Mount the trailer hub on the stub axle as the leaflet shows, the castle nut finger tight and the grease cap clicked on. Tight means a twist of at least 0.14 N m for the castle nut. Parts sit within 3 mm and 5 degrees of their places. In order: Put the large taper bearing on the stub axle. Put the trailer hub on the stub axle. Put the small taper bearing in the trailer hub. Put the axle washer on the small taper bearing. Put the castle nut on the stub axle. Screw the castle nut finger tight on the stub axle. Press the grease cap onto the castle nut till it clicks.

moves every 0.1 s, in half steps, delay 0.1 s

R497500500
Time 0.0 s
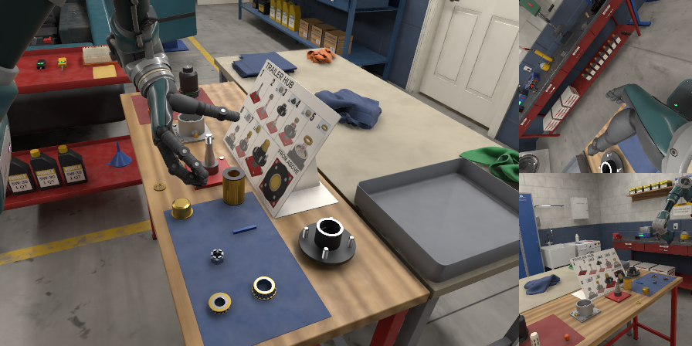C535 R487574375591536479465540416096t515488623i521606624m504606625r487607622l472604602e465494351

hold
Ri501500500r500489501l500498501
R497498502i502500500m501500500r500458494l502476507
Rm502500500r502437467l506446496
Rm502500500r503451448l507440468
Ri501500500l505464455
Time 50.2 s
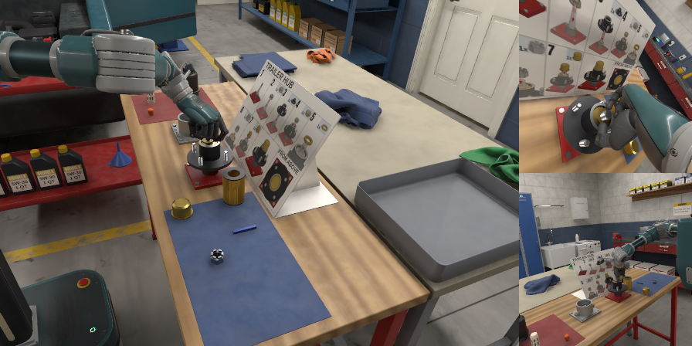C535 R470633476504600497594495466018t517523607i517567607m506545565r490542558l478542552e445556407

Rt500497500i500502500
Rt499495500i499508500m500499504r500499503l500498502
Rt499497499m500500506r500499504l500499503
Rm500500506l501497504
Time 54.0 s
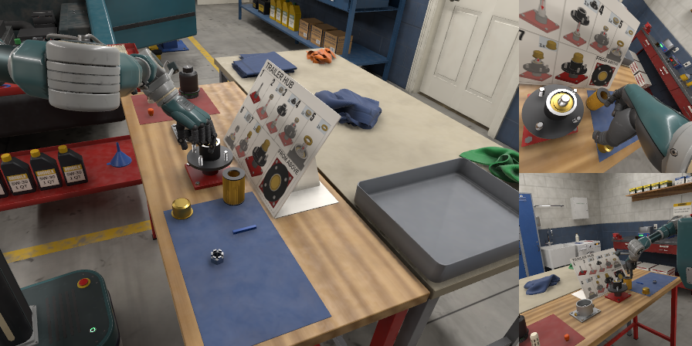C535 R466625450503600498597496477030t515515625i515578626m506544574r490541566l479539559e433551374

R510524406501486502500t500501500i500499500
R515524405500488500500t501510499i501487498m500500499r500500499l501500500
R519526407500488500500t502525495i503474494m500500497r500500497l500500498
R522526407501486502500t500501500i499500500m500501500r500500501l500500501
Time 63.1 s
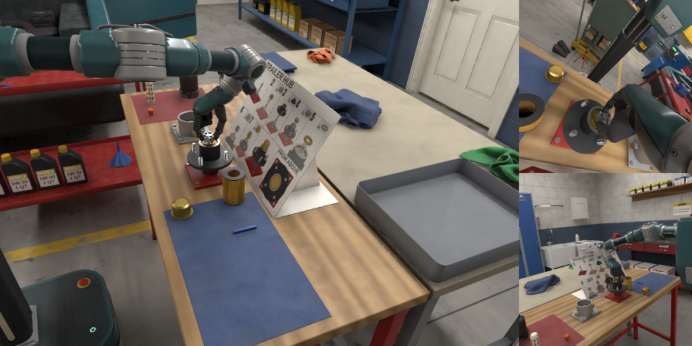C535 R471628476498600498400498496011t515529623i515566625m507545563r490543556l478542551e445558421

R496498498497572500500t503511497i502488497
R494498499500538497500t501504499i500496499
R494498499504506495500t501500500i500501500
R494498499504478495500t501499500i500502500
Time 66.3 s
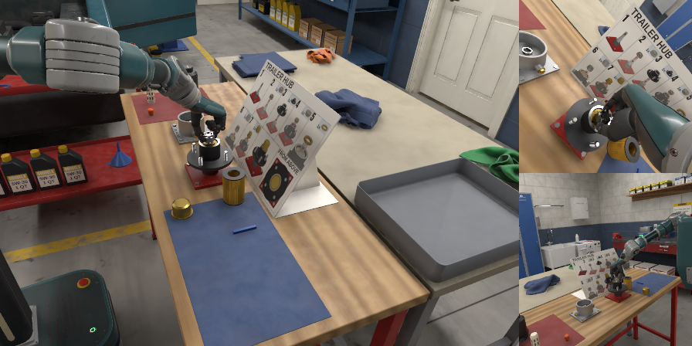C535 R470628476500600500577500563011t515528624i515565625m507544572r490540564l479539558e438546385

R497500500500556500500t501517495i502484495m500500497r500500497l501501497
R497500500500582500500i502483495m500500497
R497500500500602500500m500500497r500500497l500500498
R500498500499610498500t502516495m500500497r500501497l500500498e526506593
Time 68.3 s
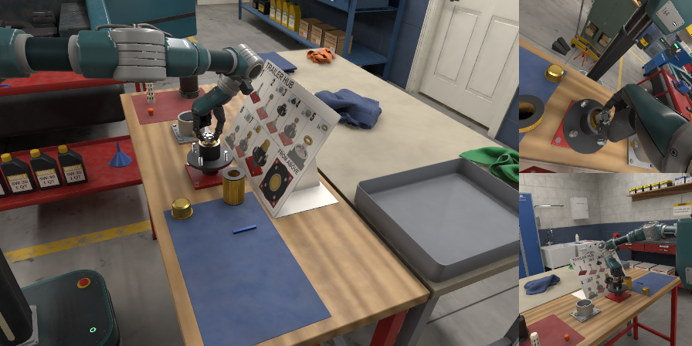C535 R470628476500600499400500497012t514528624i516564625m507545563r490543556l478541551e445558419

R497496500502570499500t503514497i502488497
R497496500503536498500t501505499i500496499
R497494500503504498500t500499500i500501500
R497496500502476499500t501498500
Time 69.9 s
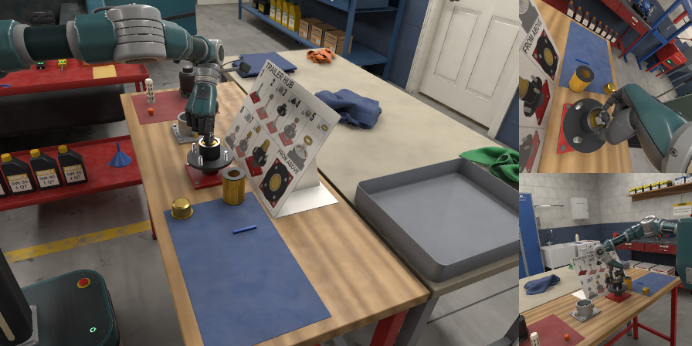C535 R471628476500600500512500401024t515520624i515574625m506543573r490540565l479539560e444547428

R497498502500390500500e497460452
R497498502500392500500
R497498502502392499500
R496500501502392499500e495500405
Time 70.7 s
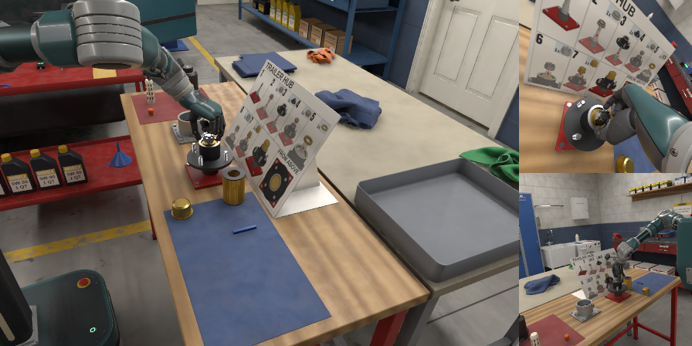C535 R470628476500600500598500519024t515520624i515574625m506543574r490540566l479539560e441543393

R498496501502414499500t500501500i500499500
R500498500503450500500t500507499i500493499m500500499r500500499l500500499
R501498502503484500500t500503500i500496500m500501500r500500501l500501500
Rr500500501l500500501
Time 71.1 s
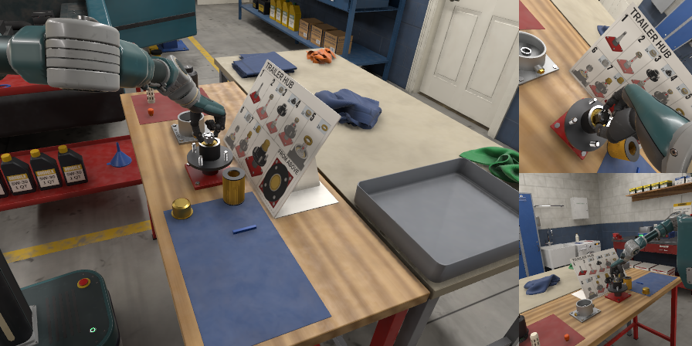C535 R470628476500600500576500565014t515526624i515568625m506543574r490540565l479539559e438545385

Rt500499500i499500500m500500501
Rt501507498i501494498m500500499r500500499l500500499
R499498498500500500500t501513496i502488496m500500497r500500497l501500497
R497498500500514500500t501516496i502485496
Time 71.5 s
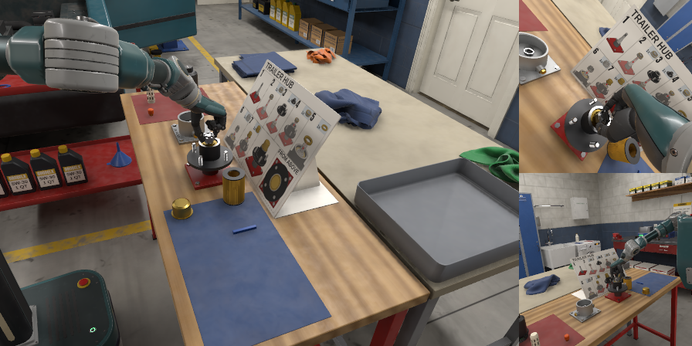C535 R470628476500600500576500565012t515528624i516566625m506544573r490540565l479539559e438545384

R498498501500542500500m500500497r500500497l501501497
R498500501498570501500i502485496m500500497r500500497
R497500500498594501500m500500497r500500497l500500498
R499500498499606498500m500500497r500500497l500500498e526504583
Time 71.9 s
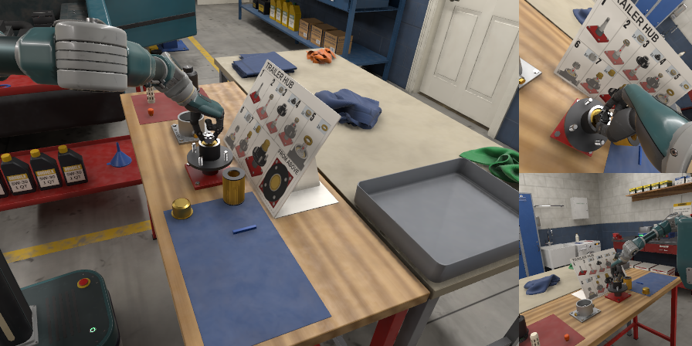C535 R470628476499600500597501522011t515528624i516565625m506544569r490540561l479540556e441547392

R499500498499610498500
R499500498498612501500t502516496m500500497r500501497l500501498
R499498498498612501500
R497498500498612501500i501487496m500500497r500501498l500501498
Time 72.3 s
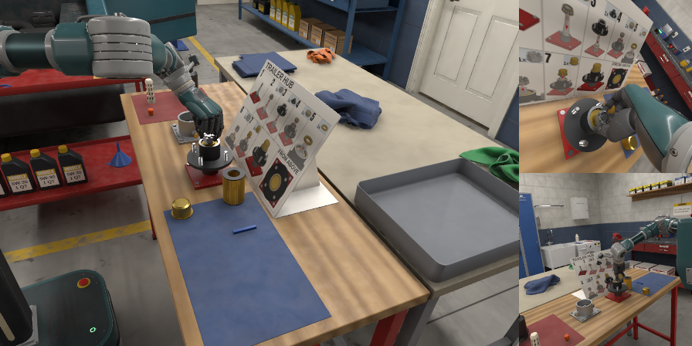C535 R471628476500600501582501443012t515527624i516564625m507544565r490541558l478541553e445550412

R497500500498612501500e502510585
R496500498497610502500e497492581
R496500498498610501500m500501499r499501499l500501499e495492568
R497498500498610501500e493502552
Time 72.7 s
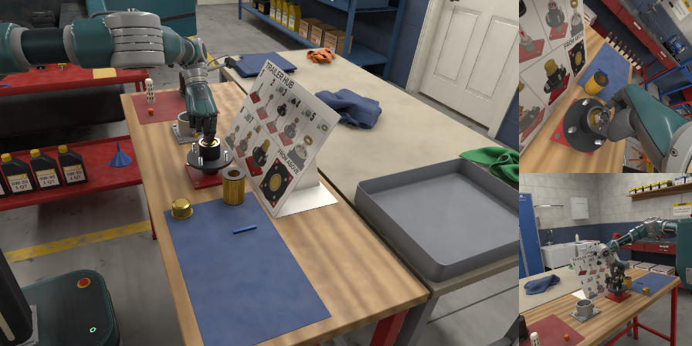C535 R470628476500600500513500401012t515527624i516564625m507544563r490542557l478542552e444550427

R497498500498610501500
R497498500500610500500
R497498500500610500500
R497498500500610500500
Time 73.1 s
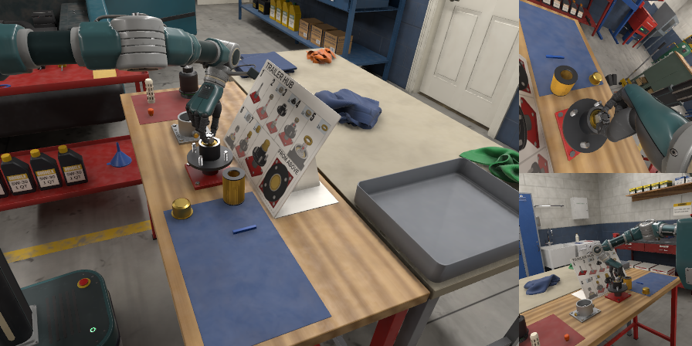C535 R470628476500600500436500423012t515528624i515564625m507545563r490542556l478542551e444556431

R497498500500610500500
R497498500500610500500e505514452
R497498500500610500500
R496496501500600500500
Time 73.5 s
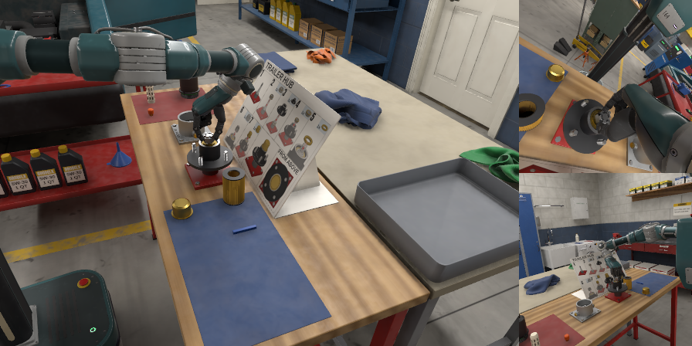C535 R470628476500600499400500496012t514528624i515565625m507545563r490542556l478542551e445559421

R496496501502584499500
R497496500502554499500t502508498i501493498
R497496500502520499500t501500500i500499500
R497498502502488499500t501499500i500501500
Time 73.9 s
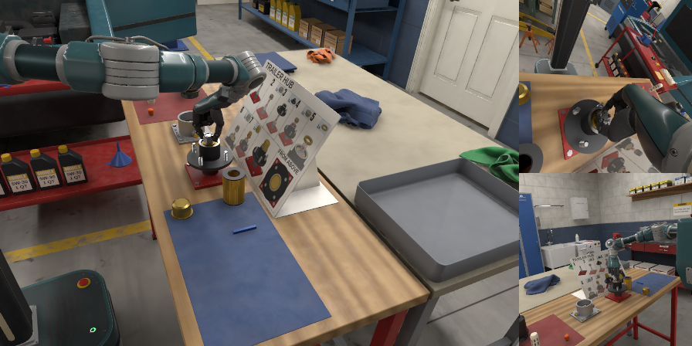C535 R470628476499600500407499537013t514528624i515566625m507545563r490542556l478542551e445559410

R498498501502466499500t501498500i500501500
R498500501500440497500t500498500i500502500
R497500500500412497500t500498500i500502500
R497500500499396498500t500494500i500506500m500499504r500500503l501498502
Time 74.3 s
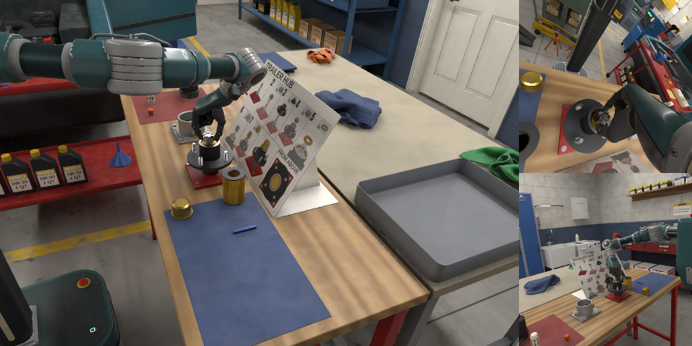C535 R470628476500600501400500494017t514525624i515569625m507545563r490542556l478542551e445559420

R498498501499390498500m500499506r500499504l500499503
R497498502500388500500m500500506r501497504l501498505e494476556
R496498501500388500500m500500506r500499505l500499504e495462544
R496500498499388498500m500499505r500500504
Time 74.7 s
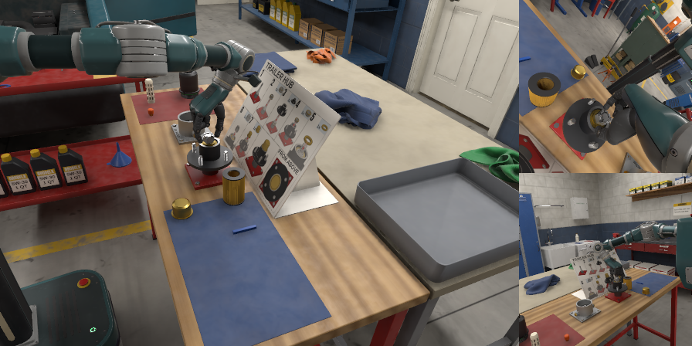C535 R470628476499600501437500423024t514520624i515574625m507544570r490540562l478540556e444554432

R498500497499390498500r500501503l500500502
R497500500499390498500m500500502r500500502
R498498501499390498500r500500502l501500502
R498498501500390500500
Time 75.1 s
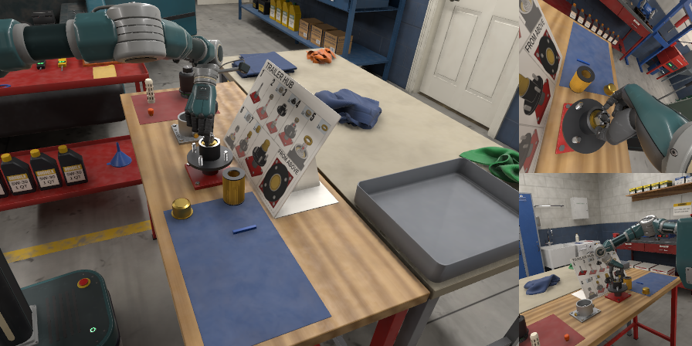C535 R471628476500600500515500401024t514520624i515574625m507543574r490540565l478540558e444547429

R496498501500390500500
R496498501502392499500l500499501
R497498502502392499500
R497500502500390500500
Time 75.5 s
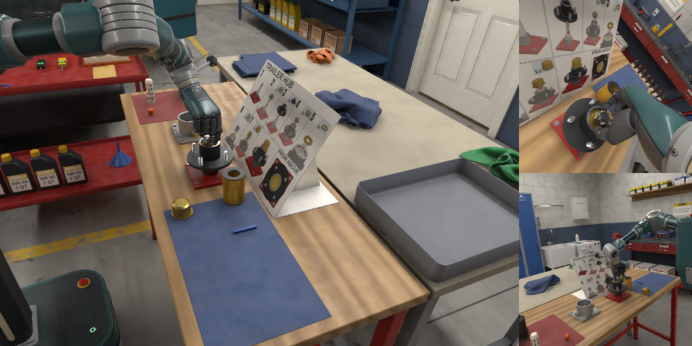C535 R471628476500600500583500444024t514520624i515574625m507544574r490540566l479539560e444541416

R497500502500390500500e491508400
R497498502502392499500e486526386
R497498500503394500500
R498498501503398500500t501505500i500495500e475526404
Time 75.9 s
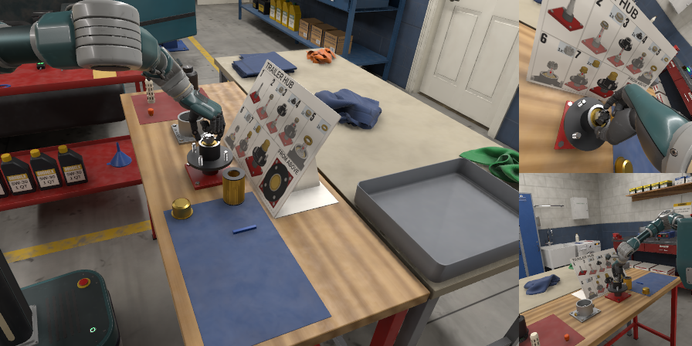C535 R470628476499600499597501523024t514520624i515574625m507544574r490540566l478539560e441543395

R498498501502406499500t501510500i500489500
R500498500502428499500t500504499i500496499l500500499
R501498502503464500500t500509498i501491498m500500498r500500498l501501498
Rt501513497i502486496m500500497r500500497l501500497
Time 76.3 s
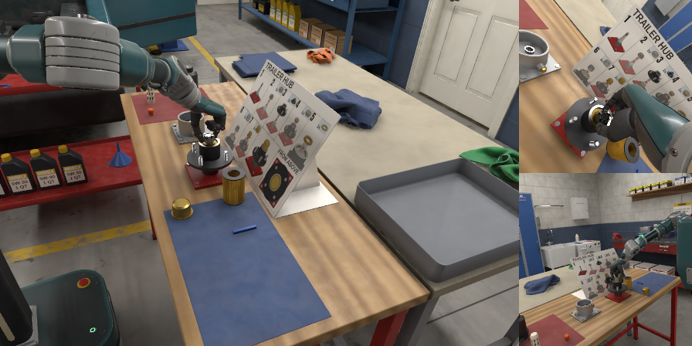C535 R470628476500600499573500568013t515527624i515567625m507544574r490540565l479539559e438544385

Rt501514496i502486496m500500497r500500497l501501497
Rt502515496i502486496m500500497r500500497
Ri502485496m500500497r500500497l501500498
Rm500500497r500500497l500500498
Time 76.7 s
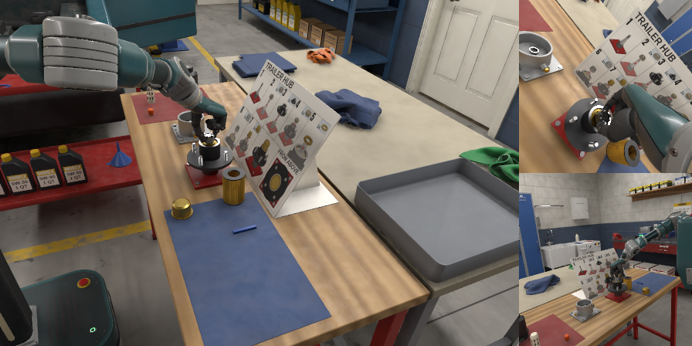C535 R470628476500600500573500568011t515529624i516565625m507544569r490540561l479540556e437545384

Rt501515496m500500497r500500497l500500498
hold
Rm500500497r500501497l500501498
hold
Rm500500497l500501498
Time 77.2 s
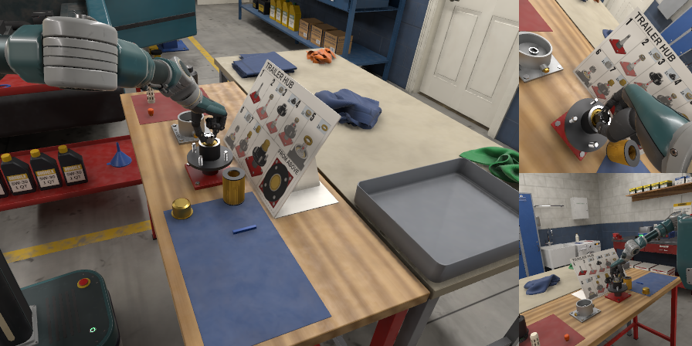C535 R470628476500600500573500568011t515529624i516565625m507544565r490541558l479540553e437545384

R500500500500502500500
R500500500500524500500m500501498r500501499l500501499
R499500498499554498500
R499500498499582498500
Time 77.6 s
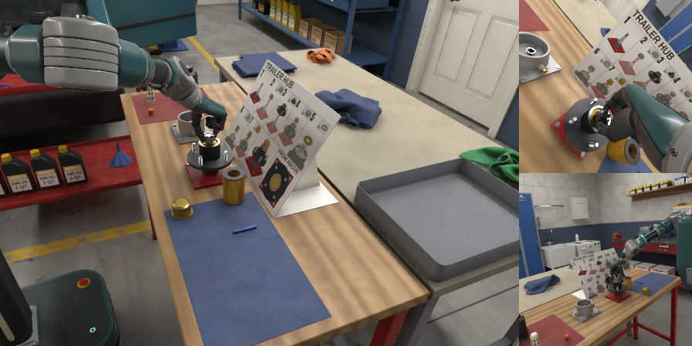C535 R470628476499600500581500558011t515528624i516565625m507545563r490542556l478542551e439546386

R499500498500600500500r499502499e525504571
R499500498500608500500
R499500498497612500500
R499500498497612500500
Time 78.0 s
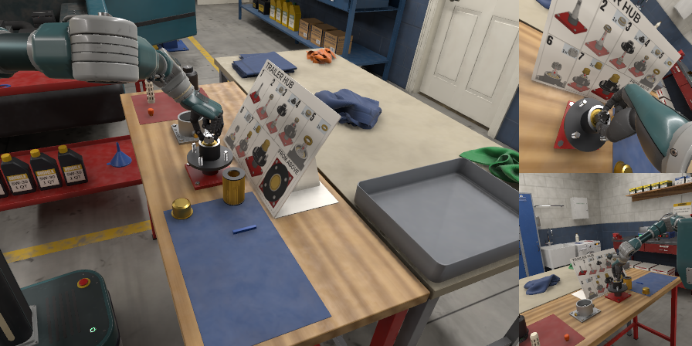C535 R470628476500600501599501488012t515528624i516565625m507545562r490543556l478542551e444547403

R500498497497612500500
R500498497498612501500
R499500498498610501500e501514573
R496500498498610501500i502488496e497490577
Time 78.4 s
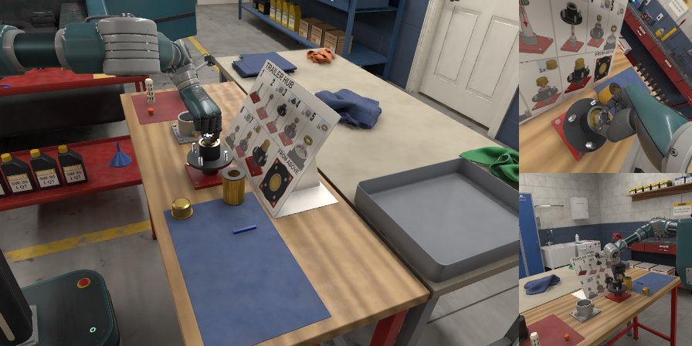C535 R471628476500600501558501418012t515527624i516564625m507545562r490543556l478542551e445552421

R496500498497612500500e494494566
R499500498498612501500e493504552
R499498498500610500500
R499498498500610500500t503517495i501488496
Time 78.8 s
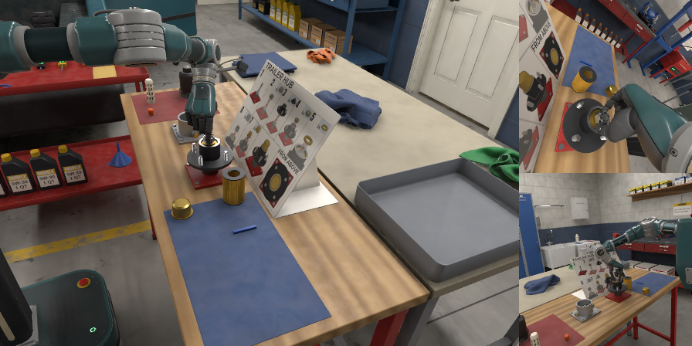C535 R471628476500600500479500402012t514527624i516564625m507545562r490543556l478542551e444552432

R497498500500612500500
R497498500500612500500
R497498500500612500500e504518468
R499498498502612499500
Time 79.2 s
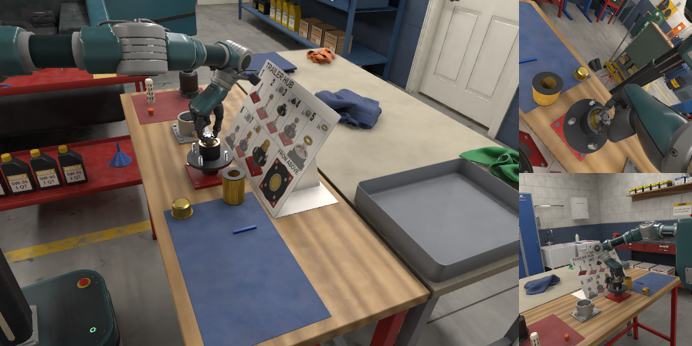C535 R470628476500600499413499450012t514528624i516565625m507545562r490543556l478542551e445558428

R499498498502608499500
R497496500503594500500
R498496501503576500500t504513497i502489497
R498496501502542499500t502505499i501496499
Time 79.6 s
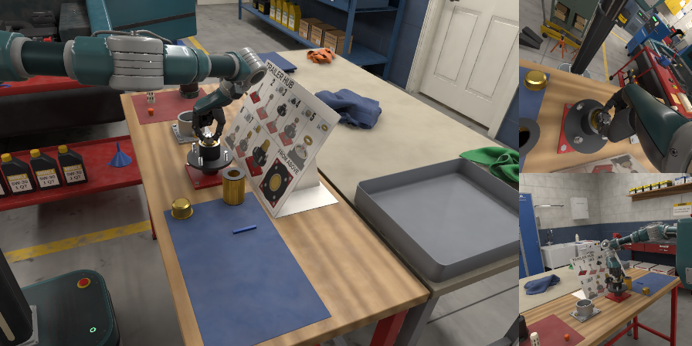C535 R470628476499600499402500521012t514528624i515565625m507545562r490543556l478542551e445559413

R498496501503508498500t500499500i500501500
R498498501503480498500t500499500
R498498501502458499500t500498500i500501500
R500500500499428498500t500498500i500502500
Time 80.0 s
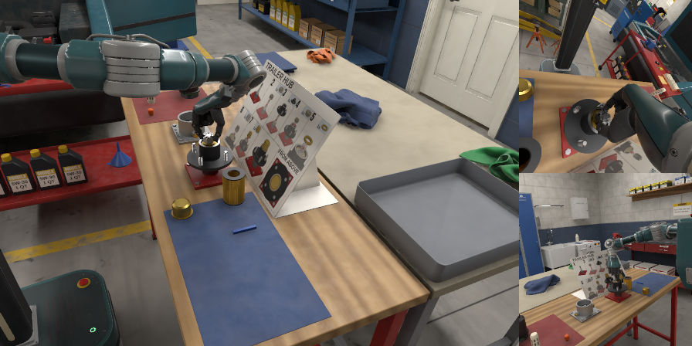C535 R470628476500600500402500522014t514527624i515567625m507545562r490543556l478542551e445559415

R498500501499404498500t500495500i500505500m500500501r500499501l500500501
R498500501500394500500t501495500i500506500m500499506r500498504l501498503
R497498500500390500500t501496500m500500507r500499503l501497504
R497498500499388498500i500502500m499500506r500499506l500499504
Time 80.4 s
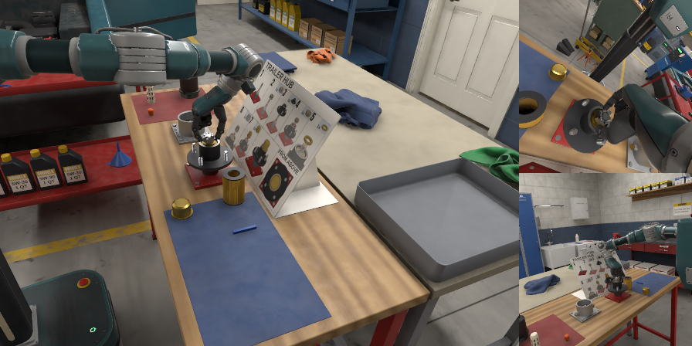C535 R471628476500600500412500453022t514522624i515573625m507544566r490542558l478541553e444558429

R497498500499388498500m499500506l500499503e493456528
R497498500499390498500
R497498500500390500500r500500502l501500502
R497500500500390500500t500499500m500500501r500500502l501500502
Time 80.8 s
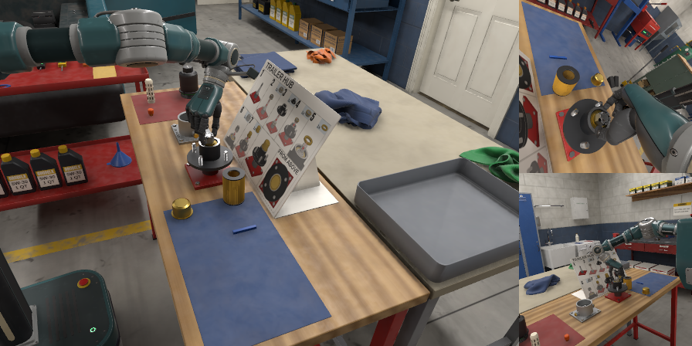C535 R470628476500600500475500403023t515521624i515574625m506544573r490541563l478539557e444549431

R498498501500392500500m500500501r500500502
R498498501500392500500l500500502
R497500500502390499500r500499501l500500501
R496500501502390499500r500499501
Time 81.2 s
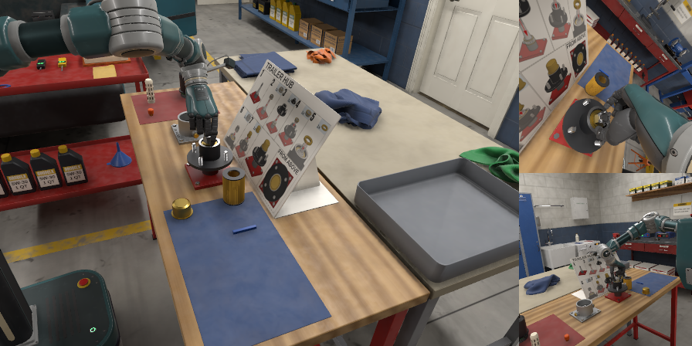C535 R471628476500600500555500416024t514520624i516574625m506544574r490541565l479539559e444542422

R496498501500392500500
R497498502500392500500e494506408
R497498502502390499500e489522394
R498500501502390499500e482526387
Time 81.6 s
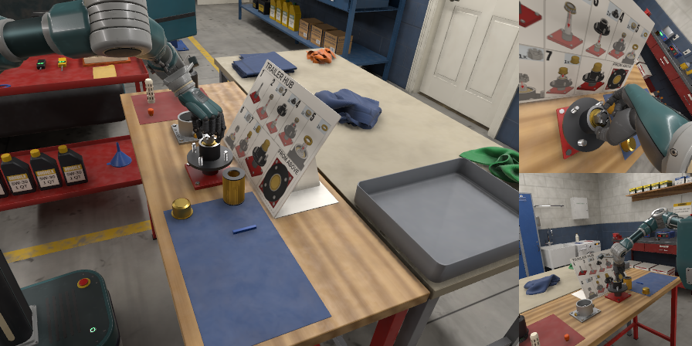C535 R470628476499600499599501484024t514520624i516574625m506544574r490540566l478539559e442542402

R498498501502392499500t501501500i500499500e476528396
R498498501502400499500t501507500i500493500e474526410
R498498501503412500500t500505500i499494500
R500498500503446500500t500504500i500496500m500500499r500500499
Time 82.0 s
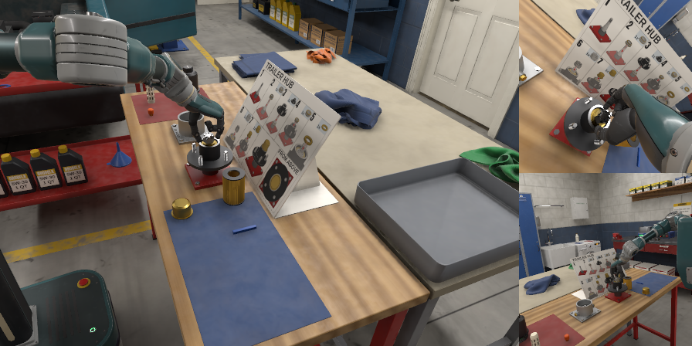C535 R470628476500600499582501558019t515524624i516571625m506544574r490540566l478539559e438545385

R501498502503480500500t500499500i500499500m500500501r500501500
Rt500502500i500495500m500500501r500500501
Rt500503500r500500501
Ri500495500
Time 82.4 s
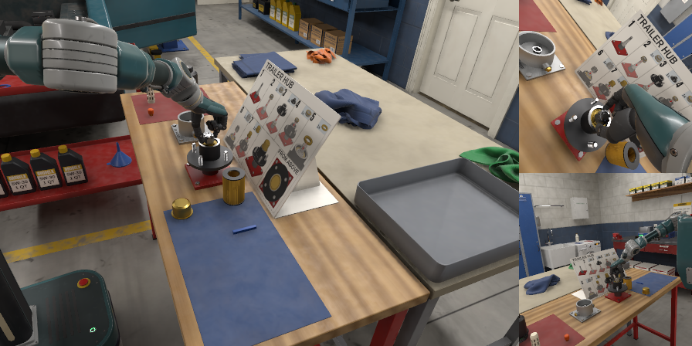C535 R471628476500600500571500571015t515526624i515567626m506544574r490540566l478539559e437545384

R497498500500502500500t500499500i500498499
R497498500500520500500t500506499i501492498m500500499r500500498l500500499
R497498500500548500500t501513497i502486496m500500497r500500497l501500497
R497500500499576498500t501516496i502482495r500500497
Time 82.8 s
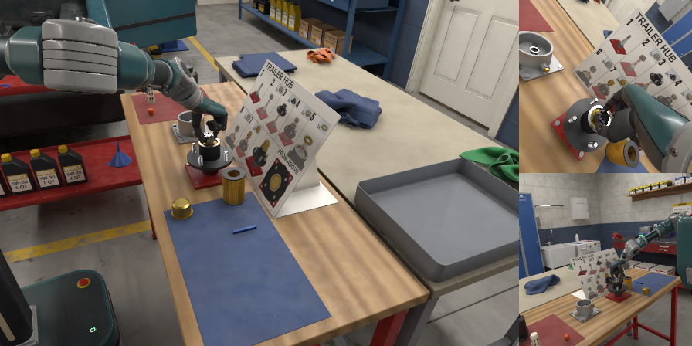C535 R471628476500600500578500563012t515527624i516565625m506544574r490540565l478539559e438546385

R497500500499598498500t502515496m500500497r500500497l501501497
R497500500500608500500t502515496m500500497r500500497
R499500498500610500500m500500497r500500497l500500498
R499498498498612501500m500500497r500500497l500500498
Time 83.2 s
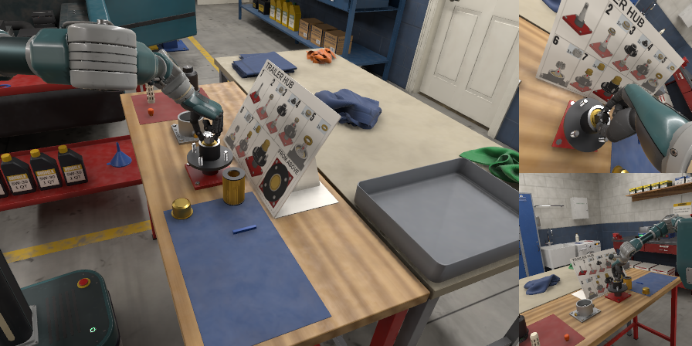C535 R471628476500600501600500495012t515527624i515564625m506544570r490540561l479540555e443550401

R499498498498612501500t501516495m500500497l500501498
R497500500497612500500t501517495m500500497r500501497l500501498
R497500500498612501500e503508582
R497500500498612501500m500500497r500501498l500501498e497484581
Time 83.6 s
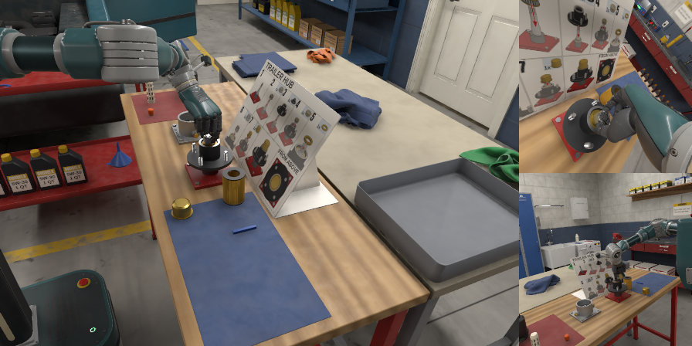C535 R470628476500600500564500423012t515527624i515563625m506544566r490541558l479541553e445553419

R497498500498610501500e494476576
R497498500498610501500e494494559
R498498501500612500500m500501499r500501499e495508544
R498498501500612500500
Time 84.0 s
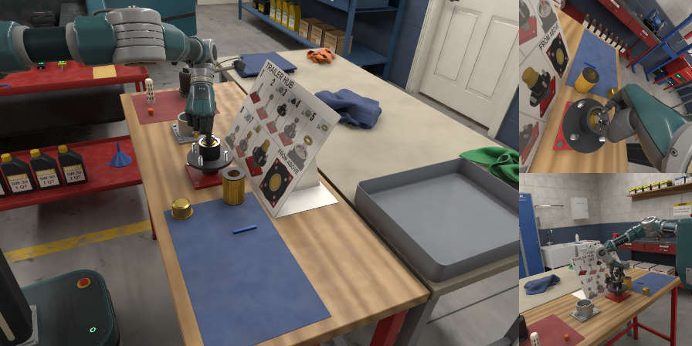C535 R470628476500600500486500401012t514527624i515563625m506544564r490541557l478542551e444551432

R498498501500610500500
R500498500502610499500
R500498500502612499500
R500498500503612500500
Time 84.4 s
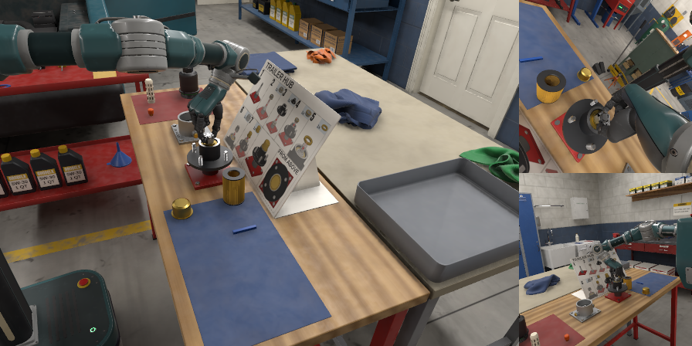C535 R470628476501600499417500444012t513527624i515564625m506545563r490542556l478542551e444557429

R500498500502610499500e504504435
R499496498502598499500
R500496500502580499500t504515496i502485495r499501500
R500496500503548500500t502507498i501493498
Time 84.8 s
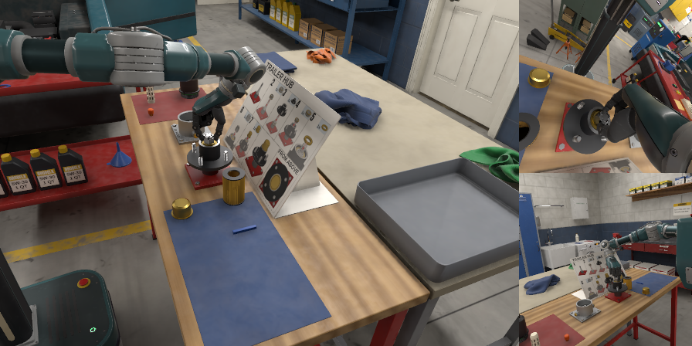C535 R470628476500600499401500516012t513527624i515564626m506545563r490542556l478542551e445557415

R498496501503516498500t500499500i501500500r500499500e500510483
R498496501503486498500i500501500r501499500
R499498498502462499500t500498500i500501500
R498500501502434499500t500498500i499501500
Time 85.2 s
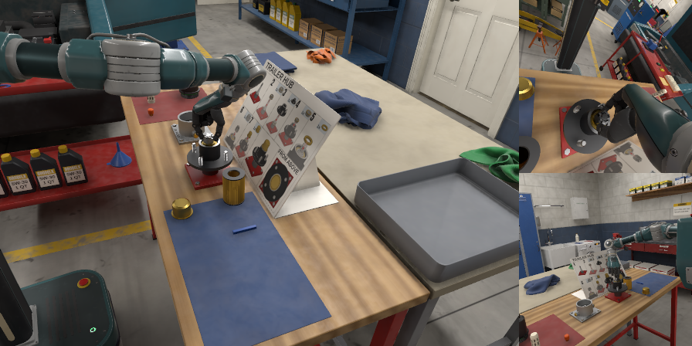C535 R470628476500600500402500521015t513526624i515567626m506545563r490542556l478542551e445558416

R498500501500408500500t500496500i500503500
R498500501499392498500t501494500i500508499m500498503r499500503l500499504
R498498501499388498500t501496500i500508499m500498505r499499504l500499503
R497498500499388498500i500504500m500500506r500499507l501498506
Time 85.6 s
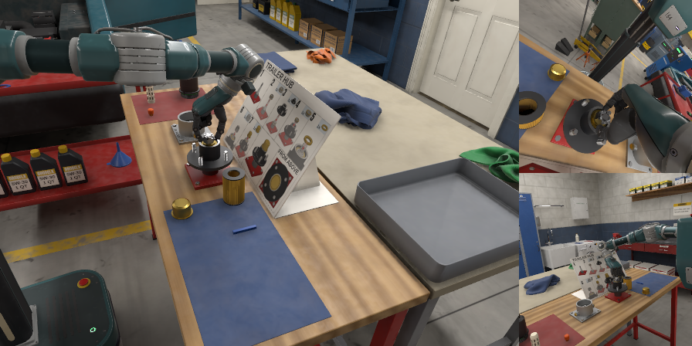C535 R470628476500600501412500453022t514521624i515573625m506544565r490541558l478541553e444558429

R496498498499388498500t501499500m500500506r500499505l500500503e495470521
R497498500499388498500i500499500m500500506r500500504l500500503
R497498500499390498500i500499500l500500502
R497500500500390500500r500500502
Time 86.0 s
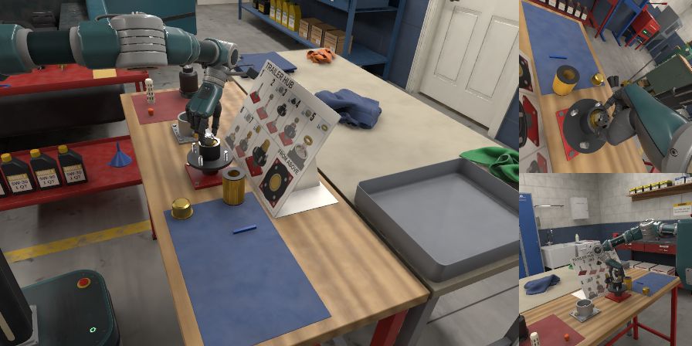C535 R471628476500600500476500403024t515520624i515575625m506543573r490540564l478540558e444551430

R497500500500390500500
R497498502500390500500l501499501e499462458
R497498502502390499500
R496498501500390497500
